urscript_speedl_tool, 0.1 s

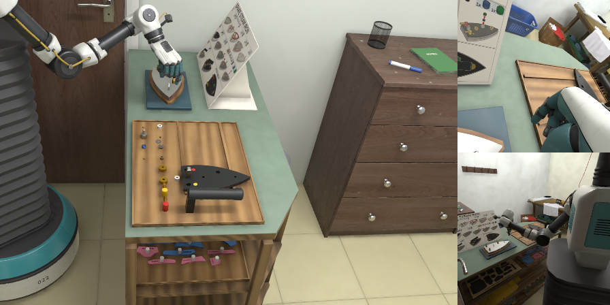R -96 854 1489, 0 100 0, 84 0 -54, 32, tips 15 13 125, 15 77 126, 7 43 74, -10 40 66, -21 39 60. Base. Camera 979, 8 61 79, 99 -13 0

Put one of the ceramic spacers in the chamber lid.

speedl(in_tool([-0.211, 0.106, -0.001, 0.00, -0.01, -0.32]), a=5)
rq_move(204)
set_thumb([0.000, 0.026, 0.001])
set_index([0.000, -0.010, 0.000])
set_middle([0.000, 0.000, 0.000])
set_ring([0.000, 0.000, 0.000])
set_little([0.000, 0.000, 0.000])
set_base([0.000, 0.000, 0.00])
